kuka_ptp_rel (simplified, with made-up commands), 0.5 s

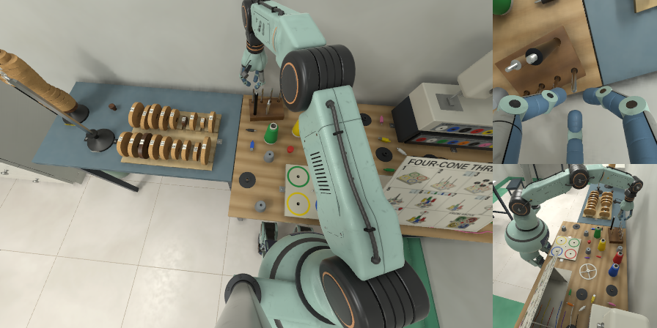R joints -22 58 44 -3 71 -21, 618 252 149, 0 0 -100, 73 68 0, 23, tips 0 -20 147, 17 10 147, -16 10 146. Torso joints 267. Base. Camera 29 216 740, 36 4 -93, 11 -99 0

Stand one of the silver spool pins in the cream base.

PTP_REL {A1 0.35, A2 4.13, A3 1.29, A4 -0.08, A5 -5.44, A6 -0.03}
GRIP(15.3)
SET_thumb({thumb_x 0.0, thumb_y 5.6, thumb_z -2.2})
SET_index({index_x -6.1, index_y -3.6, index_z -3.1})
SET_middle({middle_x 5.3, middle_y -3.3, middle_z -3.1})
